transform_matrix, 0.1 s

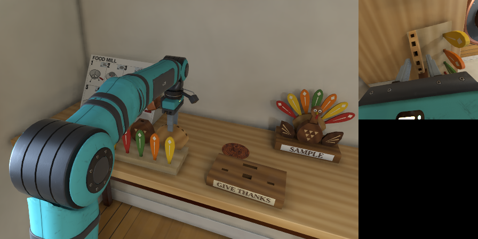R 724 129 131, 0 0 -100, -99 -15 0, 40. Camera -8 -260 606, 79 39 -48, 46 -89 4
matrix: 0.155 -0.988 -0.003 0.724 -0.988 -0.155 -0.002 0.129 0.002 0.003 -1.000 0.131; gripper: 0.040

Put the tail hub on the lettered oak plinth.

matrix: 0.155 -0.988 -0.002 0.725 -0.988 -0.155 -0.002 0.130 0.001 0.002 -1.000 0.110
